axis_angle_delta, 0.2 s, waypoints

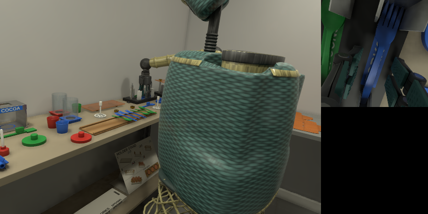R 816 -282 48, 1 -5 -100, -95 -30 0, 46. Base. Camera -468 664 404, 73 -63 -26, -63 -77 10

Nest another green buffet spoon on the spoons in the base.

position: 0.0 0.0 0.9
base: 0.0 0.0 0.0
